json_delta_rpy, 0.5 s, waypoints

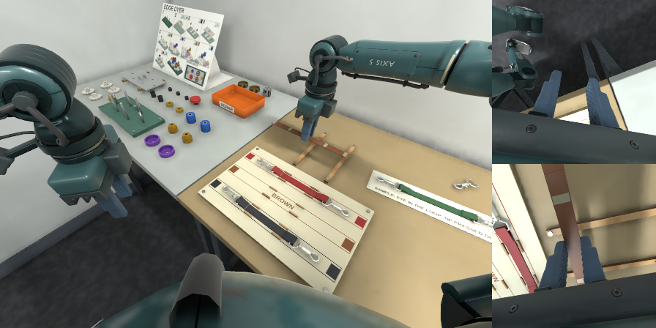R 545 -260 85, 1 0 -100, 65 -76 0, 18. L 352 165 141, 0 0 -100, 100 2 0, 32. Base. Camera 109 -14 445, 69 -12 -71, -16 -99 0

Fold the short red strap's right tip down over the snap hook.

{"right": {"position": {"x": 0.0, "y": -0.5, "z": -10.3}, "rotation": {"roll": 4.0, "pitch": -4.6, "yaw": -0.4}, "grip": 0.00}, "left": {"position": {"x": -0.1, "y": 0.2, "z": 0.1}, "rotation": {"roll": 0.1, "pitch": 0.0, "yaw": 0.0}}, "base": {"forward": 0.1, "left": 0.2, "turn_left": 0.0}}
